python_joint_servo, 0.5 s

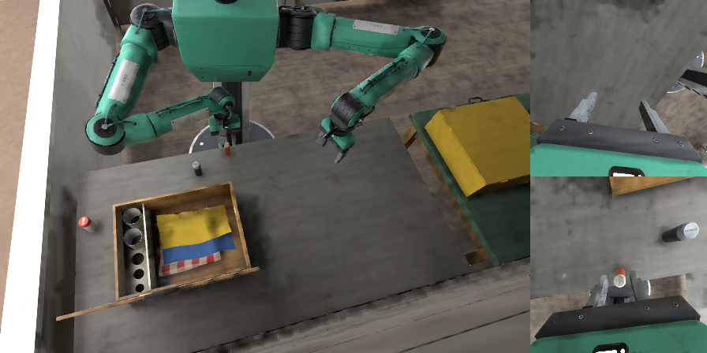R joints 83 17 -107 136 60 -86 113, 324 -20 86, 19 3 -98, 17 -99 0, 41. L joints 112 68 -108 123 99 -88 -6, 465 327 245, -1 0 -100, -87 -49 1, 80. Torso joints 646. Base. Camera 990 28 1092, -45 8 -89, 7 100 6
right.servo_j([1.443, 0.301, -1.876, 2.377, 1.047, -1.503, 1.971])
right.gripper.move(0.041)
left.servo_j([1.959, 1.184, -1.877, 2.150, 1.723, -1.540, -0.113])
left.gripper.move(0.080)
torso.move(0.646)
base.move(0.000, 0.000, 0.000)

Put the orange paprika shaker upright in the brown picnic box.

right.servo_j([1.418, 0.298, -1.925, 2.354, 0.989, -1.475, 1.974])
